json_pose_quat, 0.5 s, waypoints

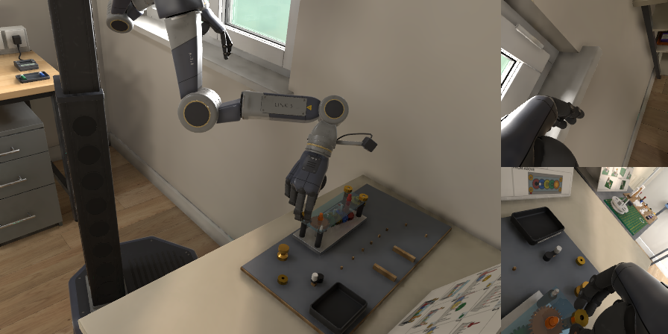R 308 -523 90, 0 0 -100, -78 -62 0, 15, tips 15 33 124, 23 62 124, 6 63 124, -10 40 62, -21 40 56. L 315 178 252, -16 6 -98, -92 34 17, 96, tips 15 12 123, 21 -106 124, 4 -106 125, -13 -107 122, -28 -104 102. Base. Camera -163 -1142 671, 39 76 -53, 91 -41 8
{"right": {"position": [0.308, -0.523, 0.090], "rotation": [0.000, -0.901, 0.433, 0.001], "gripper": 0.015, "thumb": [0.015, 0.033, 0.124], "index": [0.023, 0.062, 0.124], "middle": [0.006, 0.063, 0.124], "ring": [-0.010, 0.040, 0.062], "little": [-0.021, 0.040, 0.056]}, "left": {"position": [0.315, 0.178, 0.252], "rotation": [0.051, 0.571, -0.816, -0.071], "gripper": 0.096, "thumb": [0.015, 0.012, 0.123], "index": [0.021, -0.106, 0.124], "middle": [0.004, -0.106, 0.125], "ring": [-0.013, -0.107, 0.122], "little": [-0.028, -0.104, 0.102]}, "base": [0.000, 0.000, 0.000]}

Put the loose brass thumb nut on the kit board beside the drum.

{"right": {"position": [0.306, -0.525, 0.093], "rotation": [0.000, -1.000, -0.001, -0.001], "gripper": 0.000, "thumb": [0.016, 0.045, 0.120], "index": [0.023, 0.059, 0.123], "middle": [0.006, 0.059, 0.123], "ring": [-0.010, 0.041, 0.058], "little": [-0.021, 0.040, 0.053]}, "left": {"position": [0.314, 0.178, 0.253]}}
